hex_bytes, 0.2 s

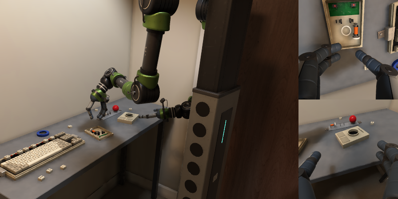R 42 522 1372, -71 34 62, 66 1 75, 111, tips 0 -65 145, 12 64 147, -12 64 147. L -248 525 1290, -10 99 -8, -76 -13 -64, 28, tips 0 23 145, 12 -21 146, -12 -23 147. Base. Camera 1417, 3 30 95, 100 -8 0

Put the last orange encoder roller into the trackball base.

8008008008008008001D98008008008008008008008008005E768B7C18657ABB85C72800800800800800800800800800800800800
